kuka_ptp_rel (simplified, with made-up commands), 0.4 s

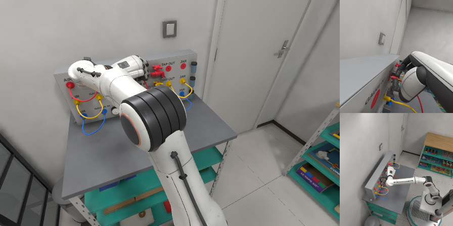R joints -18 26 77 -108 102 95, 760 -46 230, 45 -51 -74, -2 -83 56, 0, tips 26 51 154, 27 78 157, 9 64 89, -14 61 80, -31 59 72. Torso joints 357. Base. Head -23 38. Camera 21 123 586, 72 -31 -62, -40 -92 0

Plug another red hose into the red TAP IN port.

PTP_REL {A1 -0.19, A2 1.96, A3 -2.39, A4 -1.08, A5 2.51, A6 -0.09}
GRIP(0.3)
SET_thumb({thumb_x 1.2, thumb_y 4.2, thumb_z -2.4})
SET_index({index_x 1.0, index_y -3.6, index_z -2.1})
